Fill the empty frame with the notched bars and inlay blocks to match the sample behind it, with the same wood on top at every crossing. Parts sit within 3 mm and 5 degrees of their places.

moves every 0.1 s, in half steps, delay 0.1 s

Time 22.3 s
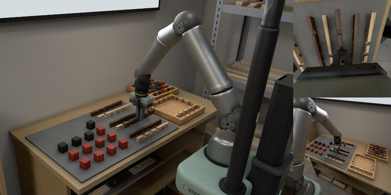C524 R498670564500600500581500441011e538545514

R550454552500440500500
R557468559500438500500
R561480564499438499500
R562488566499438499500
R562494566500438500500
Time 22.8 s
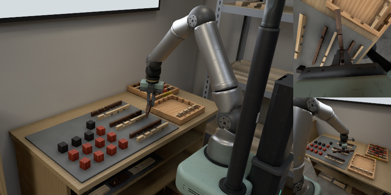C524 R513660579500600500600500494011e550543522

R563500564500440500500
R561506564500440500500
R559512563500440500500
R556522557500442500500
R547528549503448500500
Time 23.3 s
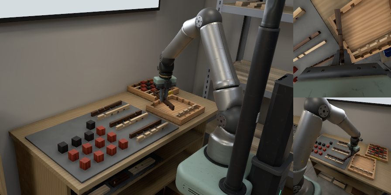C524 R530661597500600500587500549011e559547534

R534534537503456500500
R522540523500464500500
R512542511500478500500
R504536504
R499526499
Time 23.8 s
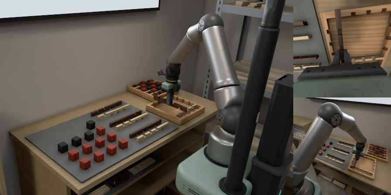C524 R537671604500600500567500575011e562552542

R499516499
hold
R500502500
hold
hold
R500502500
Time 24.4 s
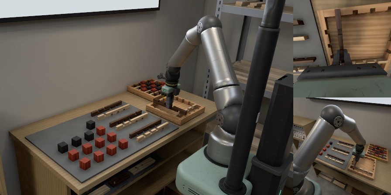C524 R537675604500600500567500574011e561553543

R500506500500498500500
R500508500
R500510500
R500512500
R500516500
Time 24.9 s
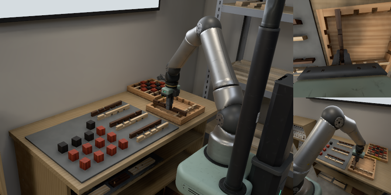C524 R537677604500600500566500575011e561555544

R500518500
R500520500
R500518500
R500514500
hold
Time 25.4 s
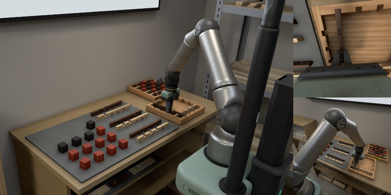C524 R537682604500600500566500575011e560557547

hold
hold
R500500500500500500515
hold
hold
hold
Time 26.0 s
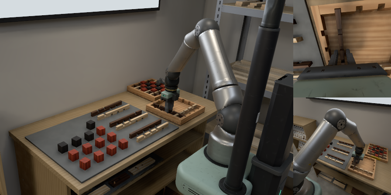C524 R537682604500600500566500575026e560557547

R500498500
R500482500
R500466500500502500500
R500454497500510500500
R498450496500518500500
R494448486500528500500
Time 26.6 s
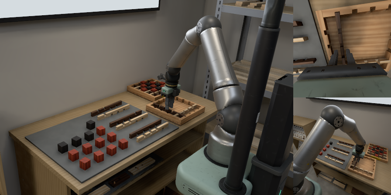C524 R537673604500600501571500570026e561552542

R491450475499534499503
R486454465499536499500
R483460460500538500500
R481468453500538500500
R481474450499538501500
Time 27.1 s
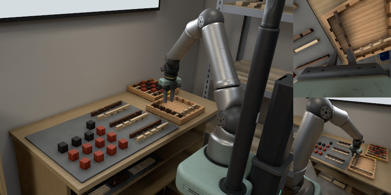C524 R533661594500600500591500541029e559544529

R480478448499538501500
R478482447500536500503
R477486446500536500500
R478490444500536500500
R478492444499538499500
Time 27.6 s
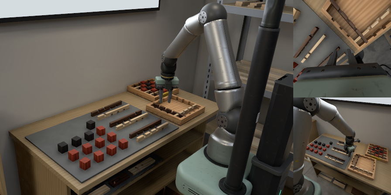C524 R527656579500600501600500507032e557538517

R478494444499538499500
R478498444500536500500
R478500444500536500500
R477504443499538501500
R478506444499538501500
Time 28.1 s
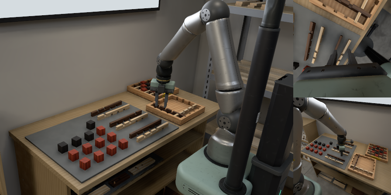C524 R520656563500600500596500471032e557535508

R479510446500536500500
R478514447500536500500
R480520451500534500500
R484526461500532500500
R489530471499528499500
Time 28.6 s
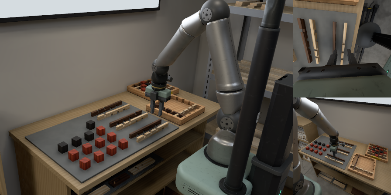C524 R515661550500600501581500441032e554535503

R492532482500522500500
R497534492500514500500
R500534497
R500526500
R500516500
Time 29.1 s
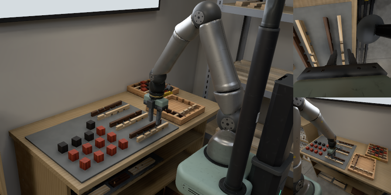C524 R514669547501600500574499432032e549537505

R500508500
hold
hold
hold
R500520500
R500540500
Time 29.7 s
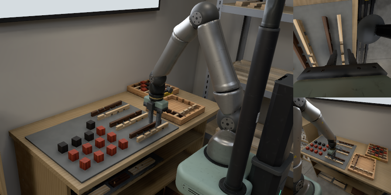C524 R514671547500600500574500433032e546539508

R499546501
R500544500
R500534500
R500522500
R500510500
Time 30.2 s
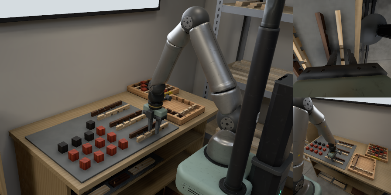C524 R514681547501600500574499433032e540543513

R500504500
hold
R500500500500500500468
hold
hold
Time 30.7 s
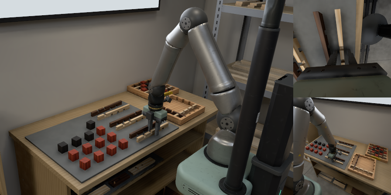C524 R514683547500600500574500433011e540544514

hold
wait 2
R500482500
R500464500
R500450500500492500500
R502444504500482500500
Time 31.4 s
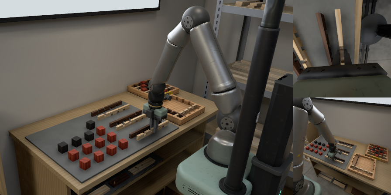C524 R514679547500600500574500433011e542542511

R508446512500466500500
R515456525500450500500
R520466535500442500500
R523472540500440500500
R524478544500440500500
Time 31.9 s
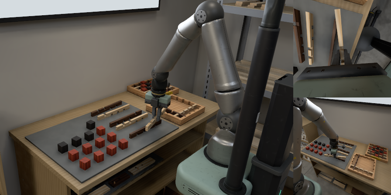C524 R518665553500600500595500469011e554536509

R526482546500440500500
R527486547500440500500
R527488547500440500500
R527490547500440500500
R529492548500440500500
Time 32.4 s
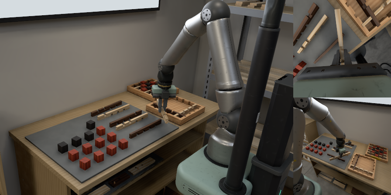C524 R524661565500600500598500520011e559536513

R529494548501440499500
R527496547501440499500
R527496547500440500500
R529498548500438500500e525512534
R529500548500440500500
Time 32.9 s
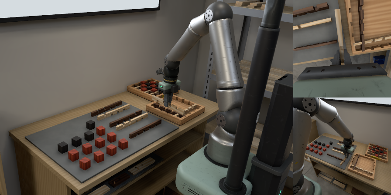C524 R532659578500600500571500571011e563538520

R527500547500440500500
R526502549500440500500
R527504550500440500500
R529506548501440499500
R527506547503440500500
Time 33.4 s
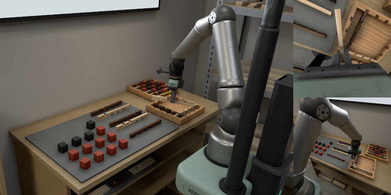C524 R540660593500600500515500599011e571543532

R527508547501440501500
R527510547500440500500
R526512546500440500500
R524516544500440500500
R523520540500446500500
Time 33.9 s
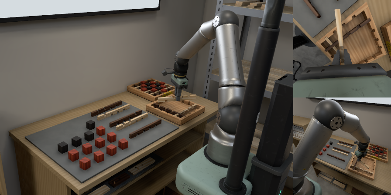C524 R547662604500600500464500593011e577548539

R520522535500450500500
R514526524501458501500
R509528514503466500500
R503532506501480499500
R501534501500494500500
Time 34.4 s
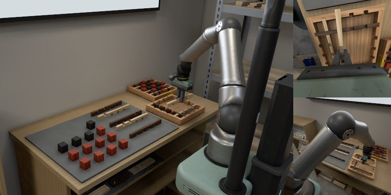C524 R552669612500600500427500569011e582555547

R500526500
R500514500
hold
R500504500
hold
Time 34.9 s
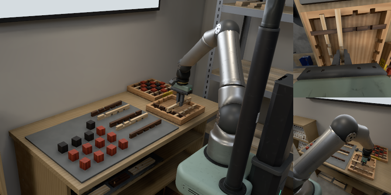C524 R552674613500600500425500567011e582557550

hold
R500502500
R500506500500498500500
R500508500
R500510500
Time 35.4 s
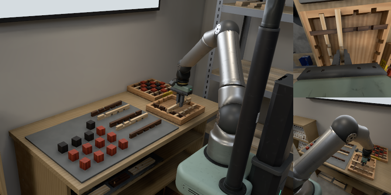C524 R552676613500600500425500566011e582558551

R499512499
R499516499
R500518500
R500520500
R500518500
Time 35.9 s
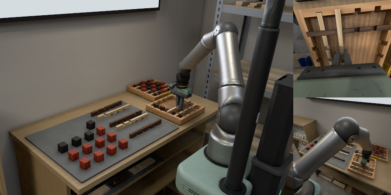C524 R552680613500600500425500566011e581560553

R500514500
hold
hold
R500502500500500500515
hold
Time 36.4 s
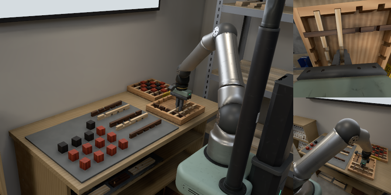C524 R552682613500600500425500566015e581561554

hold
hold
R501496499
R500482500
R499462501
R490444499
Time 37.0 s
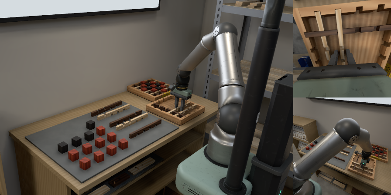C524 R552681613500600500425500566026e581560553

R476432497500500500503
R447432495
R421440495
R403452492499498499500
R396464491
